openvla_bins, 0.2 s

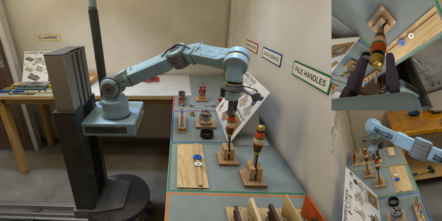R 248 7 858, 1 92 40, -58 33 -74, 36. Base. Camera 592, -2 -91 -41

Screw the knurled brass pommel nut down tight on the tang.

133 129 126 126 52 95 128 128 128 128
